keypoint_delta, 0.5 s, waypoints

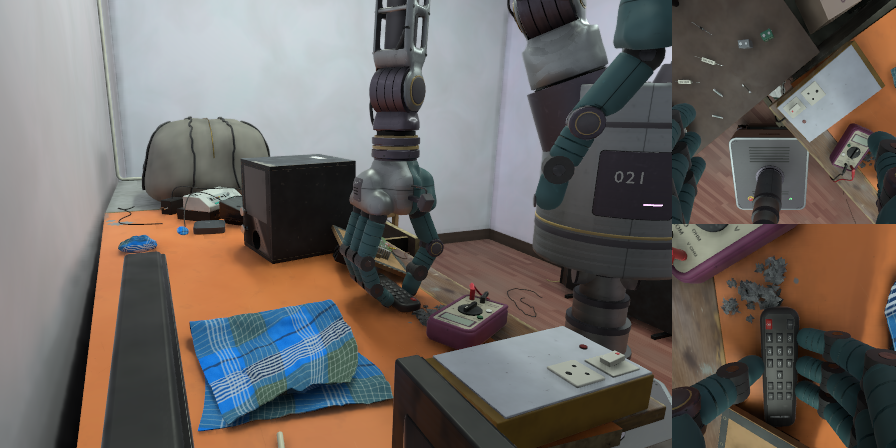R 106 326 834, 0 100 -2, -94 0 -34, 38, tips 0 -39 232, 37 28 235, 0 27 235, -37 27 234. L 353 90 487, 0 100 0, -94 0 33, 202, tips 0 120 232, 37 -117 234, 0 -117 234, -37 -117 234. Camera 1117, 0 25 97, 100 0 0

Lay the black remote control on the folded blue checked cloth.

R508486475487501489514500499t500512497i500495498m500495498r500495499 L501499501499500499499501499
